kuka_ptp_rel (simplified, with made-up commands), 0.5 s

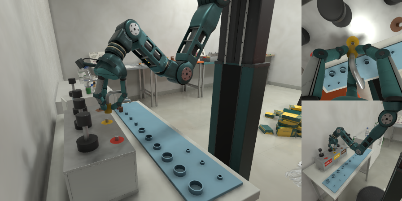R joints -6 25 108 16 -89 151, 566 72 192, 17 -7 -98, -78 -61 -10, 18, tips 0 -16 152, 15 9 152, -15 9 152. Torso joints 698. Base. Camera 661 612 376, -40 -86 -31, -90 43 -4

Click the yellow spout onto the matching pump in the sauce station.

PTP_REL {A1 0.69, A2 -4.46, A3 3.06, A4 0.73, A5 6.36, A6 -2.25}
GRIP(3.1)
SET_index({index_x 0.0, index_y -1.0, index_z 0.0})
SET_middle({middle_x 0.0, middle_y -1.0, middle_z 0.2})
